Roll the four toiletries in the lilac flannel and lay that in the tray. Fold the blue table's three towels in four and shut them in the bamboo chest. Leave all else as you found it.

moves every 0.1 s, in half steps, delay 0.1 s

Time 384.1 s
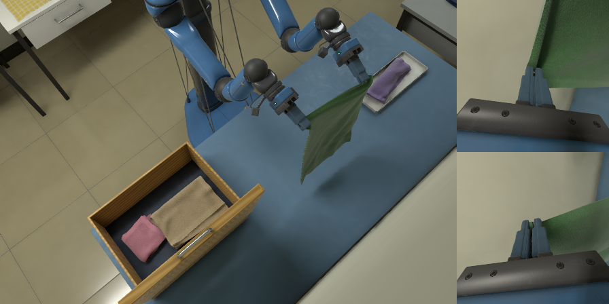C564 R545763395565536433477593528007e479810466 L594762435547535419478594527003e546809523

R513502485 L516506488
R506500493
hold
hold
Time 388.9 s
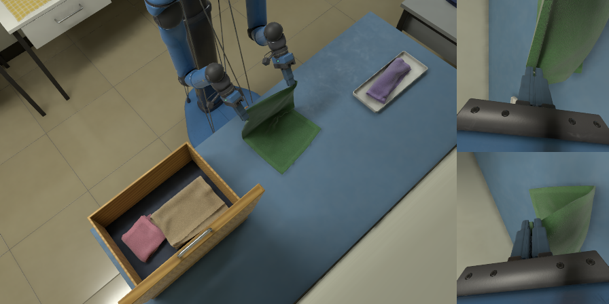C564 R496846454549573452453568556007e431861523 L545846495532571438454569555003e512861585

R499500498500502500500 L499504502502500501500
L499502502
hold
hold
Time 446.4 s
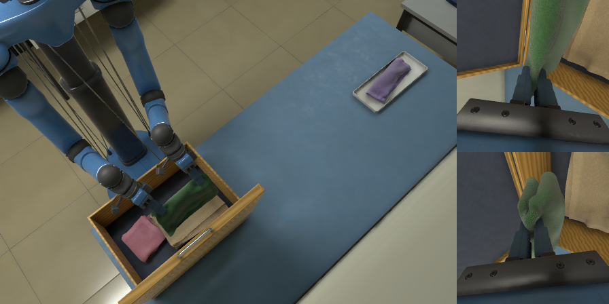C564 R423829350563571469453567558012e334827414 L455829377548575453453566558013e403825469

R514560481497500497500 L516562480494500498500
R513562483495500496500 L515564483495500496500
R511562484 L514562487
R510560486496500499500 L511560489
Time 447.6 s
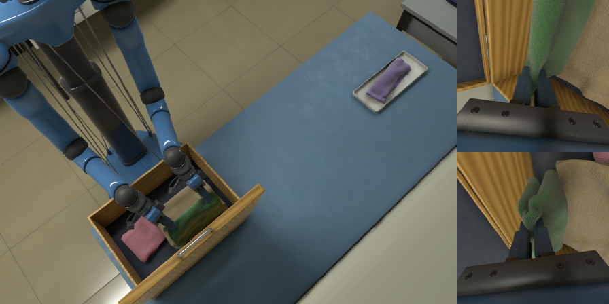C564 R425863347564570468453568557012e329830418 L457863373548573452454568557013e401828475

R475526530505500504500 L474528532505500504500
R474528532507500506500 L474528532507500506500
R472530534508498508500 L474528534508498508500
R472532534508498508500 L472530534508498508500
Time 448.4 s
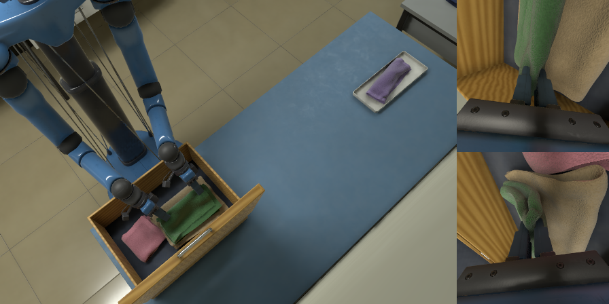C564 R414876360557579476448557564012e320833426 L446876387541582461448557564012e396832485

R479526525509500507500 L479526525509500507500
R481522524509500507500 L481522524509500507500
R482520522509500507500 L483520522509500507500
R484516520509500507500 L484516520509500507500
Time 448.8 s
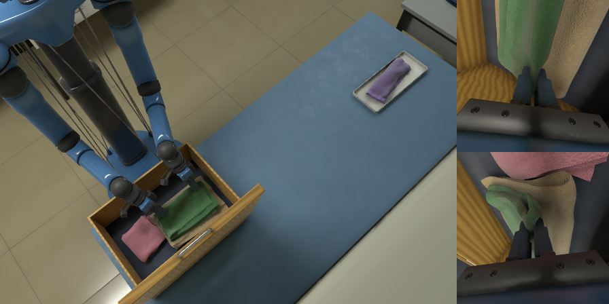C564 R409882366553582481445551567012e317834428 L442882392537586465446550567012e395832488

R490508512 L490510512
L497502503
R498500501501500502500 L499500502501500502500
hold
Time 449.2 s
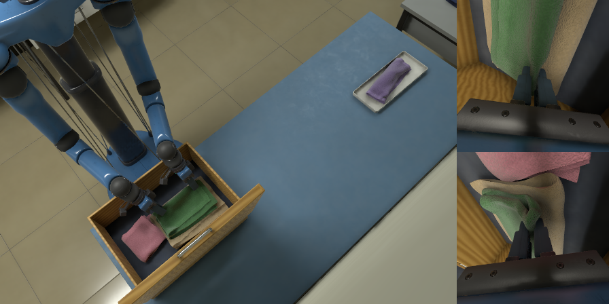C564 R408883368552584483444548568012e316834429 L440883394535588468445547568012e394833489

R500500500
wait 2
R499500502
L501498502
hold
R499498502
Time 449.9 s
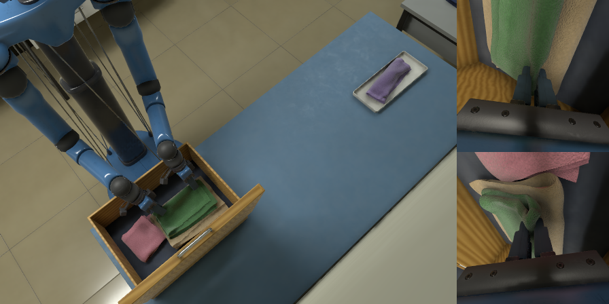C564 R408883368551584483444547568012e316834429 L440883395535588468444547569012e395833489

hold
R500500500
R500500500502500501530 L499500502502500501530
R497498503505500504500 L497500503505500504500
R495498505510500509534 L496498505510500507534
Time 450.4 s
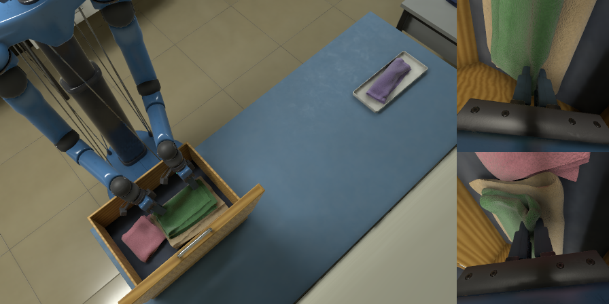C564 R408883368551584484444547568012e316834429 L440883395535588468444547569012e395833489

R494498507513500512500 L493496509514500510500
R493496510515500513500 L490496512513500512500
R487492515513500512500 L488494513513500512500
R484488519512500510500 L487488517513500512500
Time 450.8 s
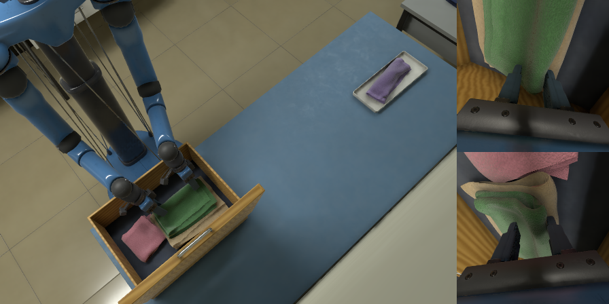C564 R407883370545589491441537572046e319833427 L439883397529593476442537572044e396832487

R484488520512500510500 L484486520513500512500
R485484517512500510500 L484484519512500510500
R491472510 L489474511
R496462505 L495462503
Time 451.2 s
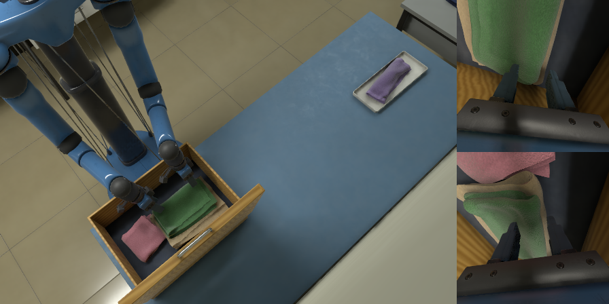C564 R403880374538592499439526575046e320833426 L436880401521597485439525575046e397831484

R499458504 L498458501
R502454499 L502454499
R513442483497500497500 L515442483495500496500
R526432468491500493500 L527432468492500492500
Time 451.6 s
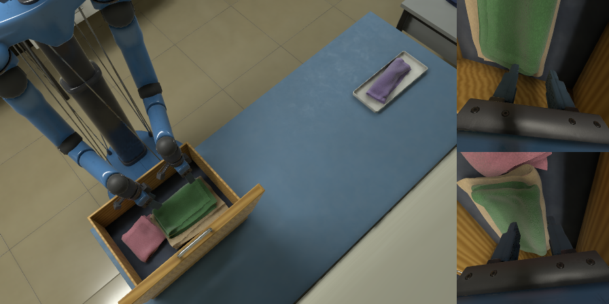C564 R403871375538593500439525575046e321833425 L435871401521597485439525575046e397831483

R531428463490500491500 L531428463490498491500
R531428463490500493500 L531428463490498493500
R528430466490500497500 L527430468493500494500
R524436473492502500500 L522436473497500495500
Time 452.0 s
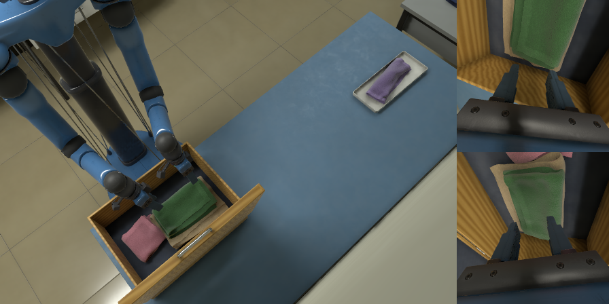C564 R409856367543590494441533573046e327831420 L441856393526594478440534573046e400828476

R521438475492502500500 L521438475497500497500
R518444478493502502500 L519444476497500497500
R512466487 L510466486
L503490497
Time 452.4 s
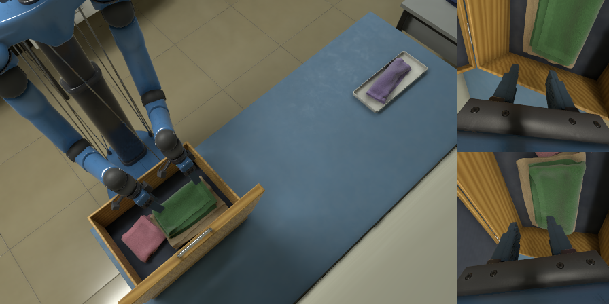C564 R414842361542590488441537572046e335827414 L446842388529593476441537572046e404824468

hold
R498498501
R501490498496502499497 L502498507498500499506
R510464488485504496500 L517494536497500497500
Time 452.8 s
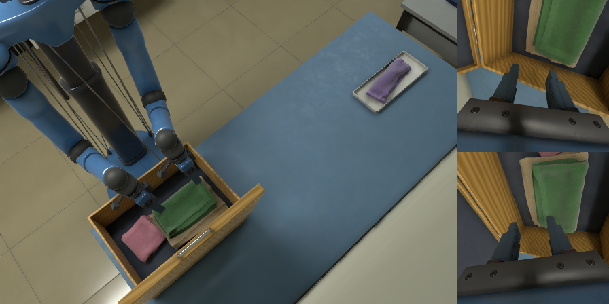C564 R414841361542590488441537572046e336826413 L447841387529593476441537572046e404824467

R518436480472508490500 L532488565495500496512
R522420479468510489500 L539486577495500496500
R522418481467510491496 L540486580495500496507
R522420479465510490500 L539486577495500495500
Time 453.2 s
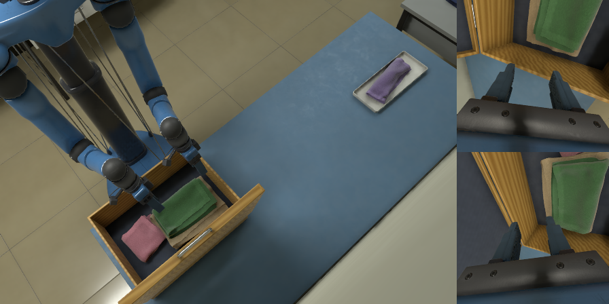C564 R417829357545584470448552567043e338826414 L452839398531591472442541571058e404827476

R521420475466510488497 L536488574497500495506
R520418472468508489500 L535488570497500495500
R521418470470508490500 L533490567495500496504
R524418471478506490500 L530492562495500496500
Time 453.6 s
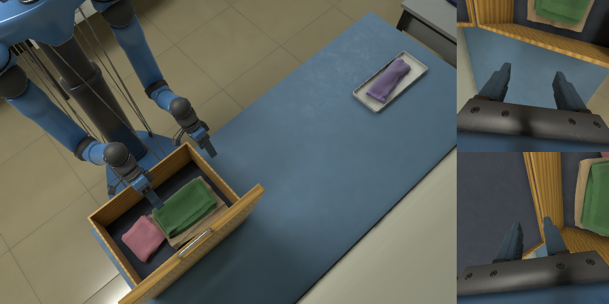C564 R422811352548570447457572555036e344824414 L461836415534589469444546569070e404831486

R526416472484502491497 L527496559494502498504
R529414471486500490500 L526498555494502498500
R527414468488500490500 L525498553494500498504
R528414466488500490500 L522498550496500499500
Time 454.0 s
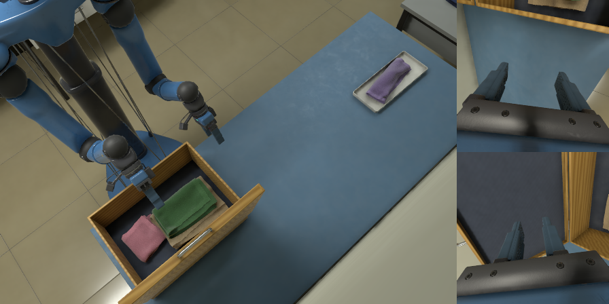C564 R428792345551558437464582545033e352818410 L467835428535587464445550567078e402833494

R528414466489500489497 L522500550496502499504
R528414466489500489500 L522500550494502498500
R528414466488500490500 L521500551494500498504
R527412468488500490500 L521500551494500498500
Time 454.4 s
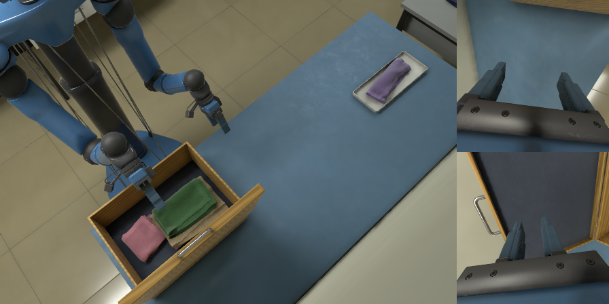C564 R434773337555548432470588537030e361809403 L472834439535585460447553566086e400834499

R527412468488500490497 L523498550495502496504
R528412466488500490500 L522500550497502497500
R525420470488500490500 L519500545496500499500
R513454483 L511500526
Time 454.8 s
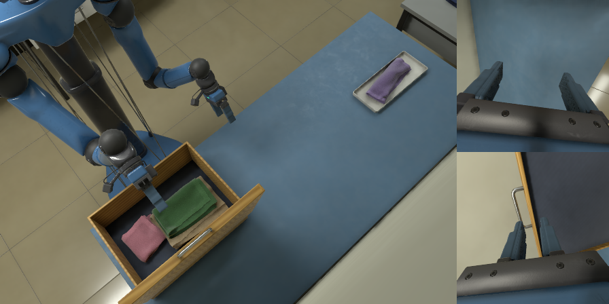C564 R440754330558538428476593529027e368798397 L477834450536583457448556564094e398834503

hold
hold
L498498499
hold
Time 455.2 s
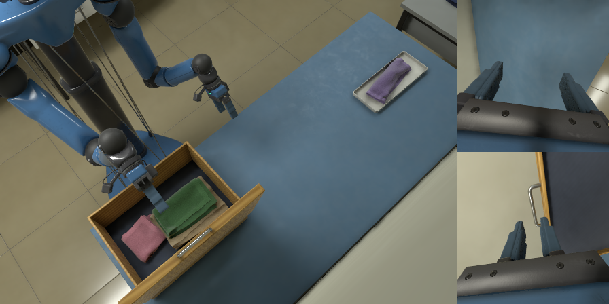C564 R442748328559534427478594527027e370794395 L479835454536582456448557564094e398834504

R502500501500500500497
R517508484
R540520459
R555528443
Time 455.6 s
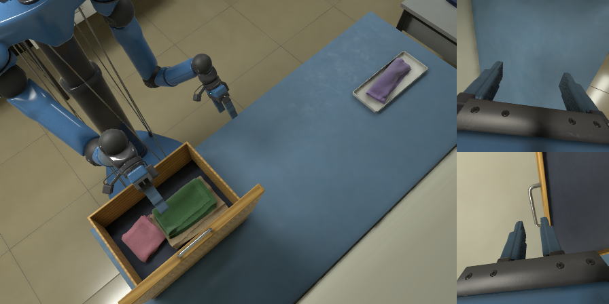C564 R444749326559535427478594527027e370794395 L479834454537582456448557564094e398834504

R559528437
R544522454
R518508480
R502498499
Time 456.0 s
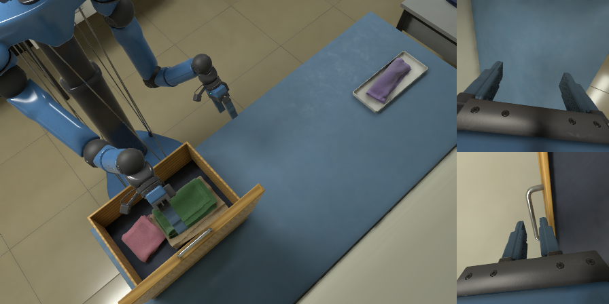C564 R455755314559535427478594527024e372788391 L479834453536582456448557564094e398834504

hold
hold
hold
R513508485
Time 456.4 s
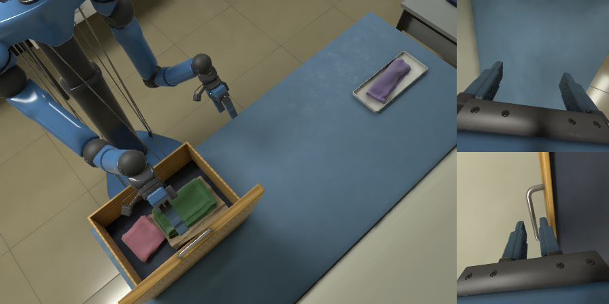C564 R455755314559534427478594527024e372788391 L479834454537582456448557564094e398834504

R523516471
R523514471
R518510478
R513506485
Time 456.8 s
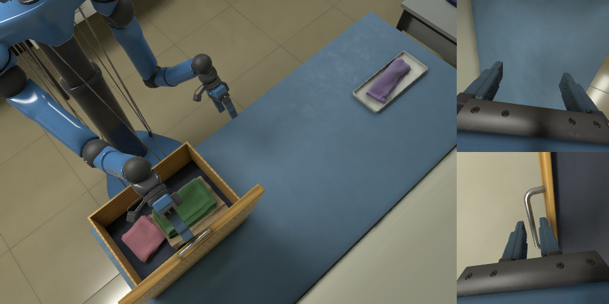C564 R459757309559535427478594527024e373785390 L479834454536582456448557564094e398834504

R507506490
hold
hold
R500498500501500498494
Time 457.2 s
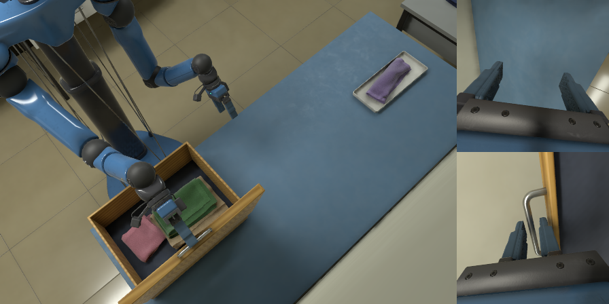C564 R461759307559534427478594527024e373783389 L479834454536582456448557564094e398834504

R500500500
hold
hold
hold
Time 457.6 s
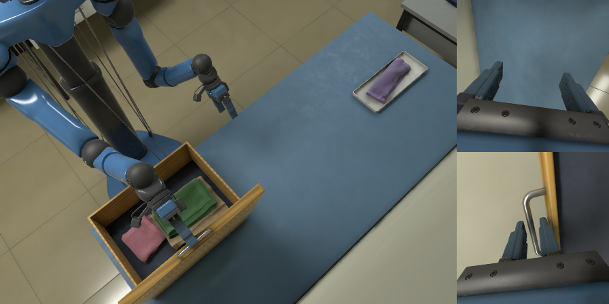C564 R461759307559534427479594527024e373783389 L479834454536582456448557564094e398834504

R499500502500500500494
hold
R500500500499500502496
hold
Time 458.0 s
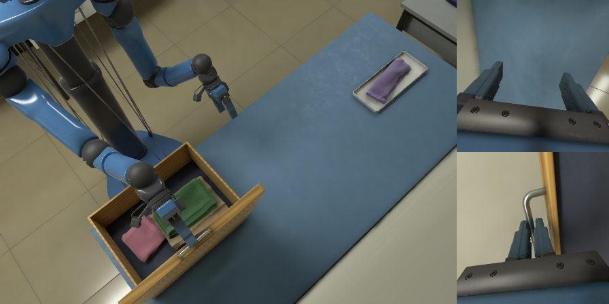C564 R461759307559534427479594527012e373784389 L479834454536582456448557564094e398834504

R500502500500500500500
hold
R500502500500500500497
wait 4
R490498512
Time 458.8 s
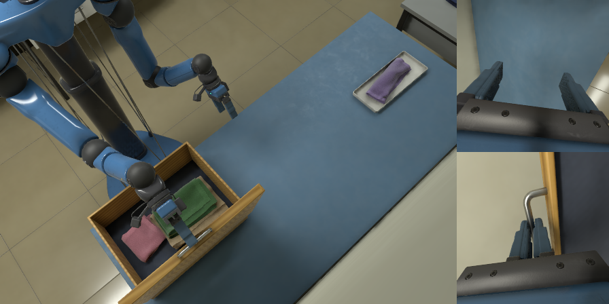C564 R461759307559534427479594526010e373783389 L479834454536582456448557564094e398834504

R479494523498500499500
R469492537497500497500
R459492549497500497500
R452492559495500496500
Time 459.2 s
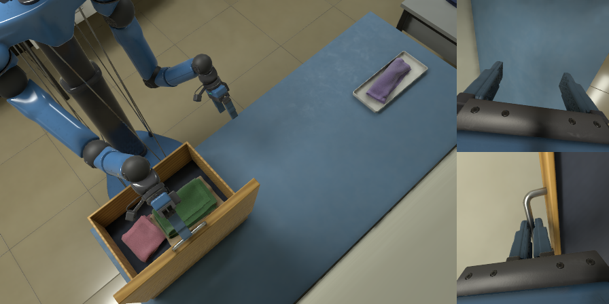C564 R456757313560531426481595525010e371788391 L479834454536582456448557564094e398834504

R446496568495500496500
R442500573495500496500
R442506575495498496500
R441512577495498496500
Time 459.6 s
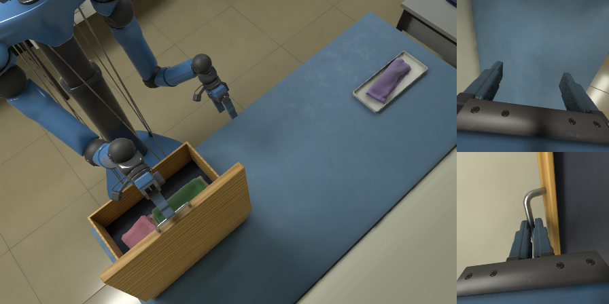C564 R444756327561526425484597520010e366801398 L479834454536582456448557564094e398834504

R441518577497500497500
R444524576497500497500
R446528574497498497500
R449534573498498499500
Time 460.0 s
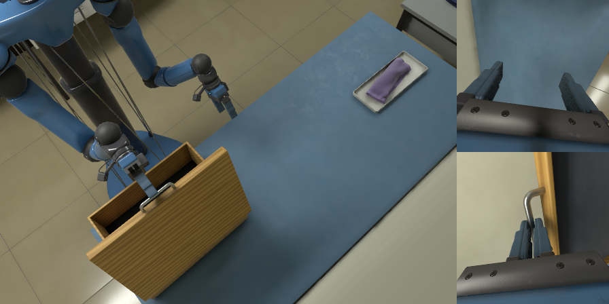C564 R430760344561520423488598516010e358814408 L479834454537582456448557564094e398834504

R451538573498498499500
R453544572498498499500
R456548571497498497500
R458554569
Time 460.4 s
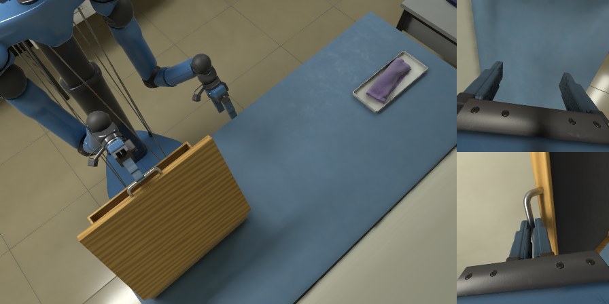C564 R417767359561516423490599513010e345824420 L478834453537582456448557564094e398834504

R460558568498496499500
R466560563
R472558555500496500500
R490538535
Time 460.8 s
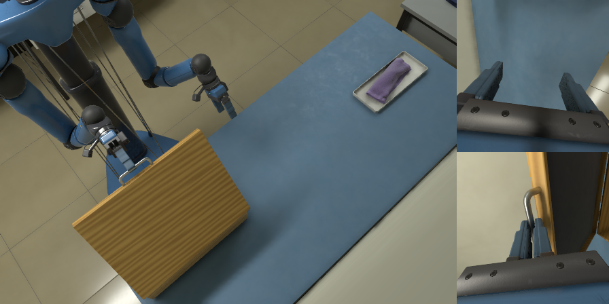C564 R405779372561513422492599511010e325833432 L478834453537582456448557564094e398834504

R506516514
hold
hold
R506524514501494502500
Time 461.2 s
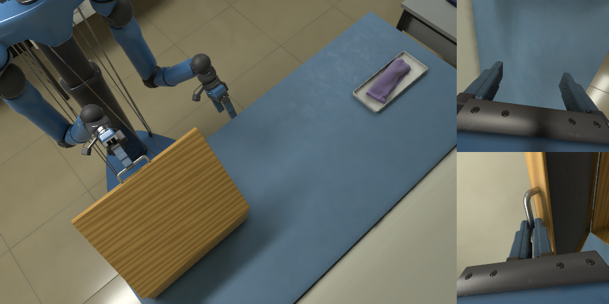C564 R403782375562513422492599511010e317834434 L478834454537582456448557564094e398834504

R494546528501490502500
R485566537
R481576540
R480582542505496505500
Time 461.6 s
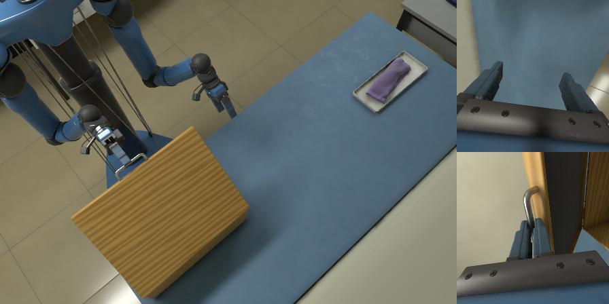C564 R398791382564513424492599510010e304835438 L478834454537582456448557563094e398834504

R481588540508496508500
R482592536510496509500
R482594534510498509500
R485596531511498511500
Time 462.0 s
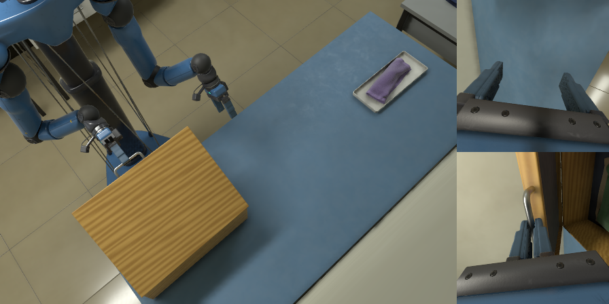C564 R390808391564520426487598515010e283832439 L478834454537582456448557563094e398834504

R488598528515498514500
R492596523517498515500
R495592519517498515500
R496588515515498514500
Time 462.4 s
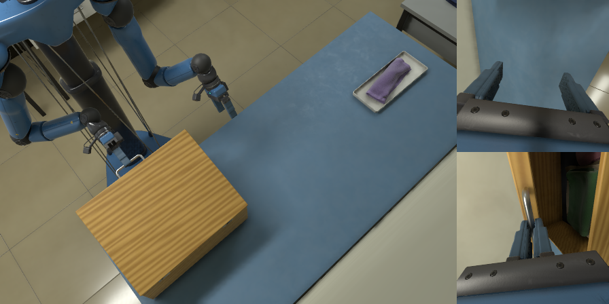C564 R385828397561533428478594525010e273828436 L478834454537582456448557564094e398834504

R499578512515498513500
R502568509513498512500
R502558507512498510500
R505548505510498507500
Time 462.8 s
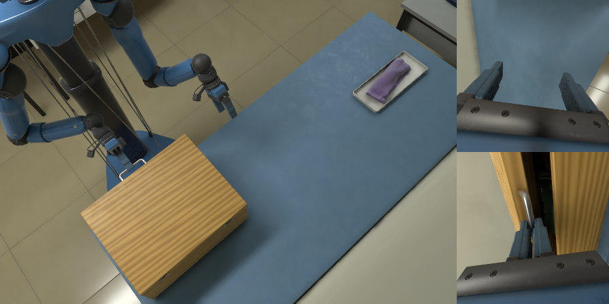C564 R383845400557546433469589535010e270827435 L479834454537582456448557564094e398834504

R505538504509498507500
R505528504507498504500
R505522504505500504500
R506516502503500503500
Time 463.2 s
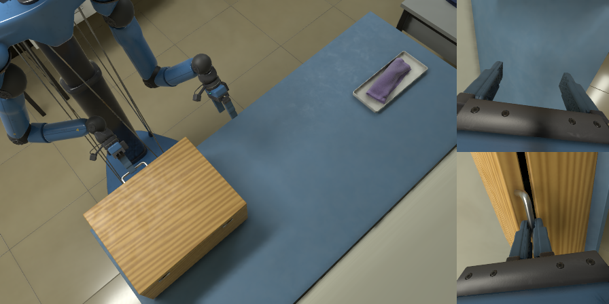C564 R383853400555553436465585540010e270827436 L479834454537582456448557564094e398834504

R508510502504498501500
R508504502
hold
hold
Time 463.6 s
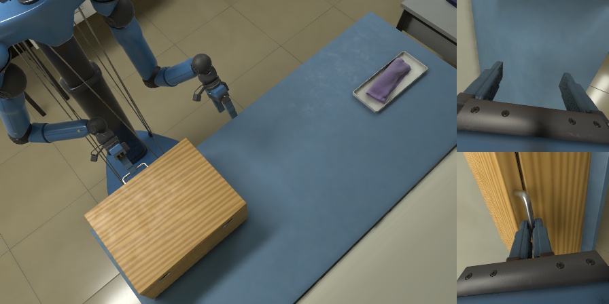C564 R382855400554555437464583542010e271827437 L479834454537582456448557564094e398834504

hold
R508502502502500501500
R510504503
R510504503502498501500
R510504503
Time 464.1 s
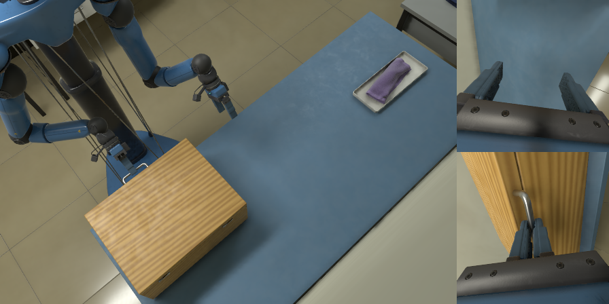C564 R382856400553556437463583542010e271827437 L479834454537582456448557564094e398834504

R510506503
R502500501500500500500
hold
hold
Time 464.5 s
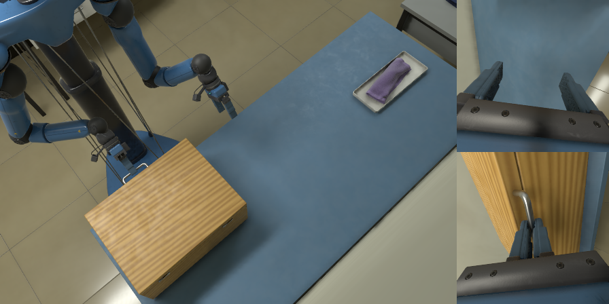C564 R382856400553557437463582543010e271828437 L479834454537582456448557564094e398834504

hold
hold
hold
R504500501500500500503
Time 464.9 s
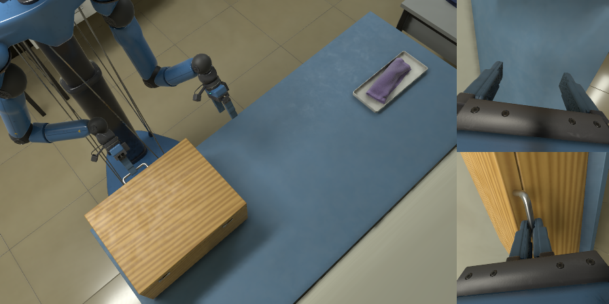C564 R382856400553557437463582543010e271827437 L479834454537582456448557564094e398834504

hold
R504500501500500500516
hold
R502500501
hold
R498498501
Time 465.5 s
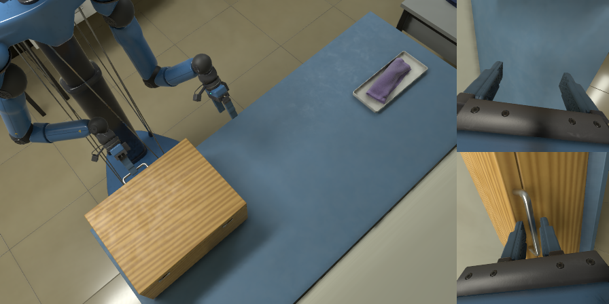C564 R383856401553557437463582543026e272828437 L479834454536582456448557564094e398834504

R494494507
R488488513500500500510
R482480520
R477476525500500500540
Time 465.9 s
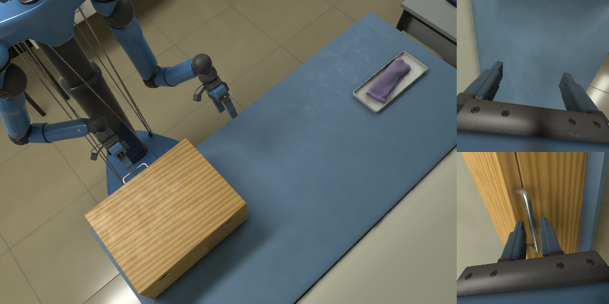C564 R381855402553557437463582543026e271827436 L479834454536582456448557564094e398834504

R471476521500500500536
R469478514500500500540
R475484508500500500531
R485492502
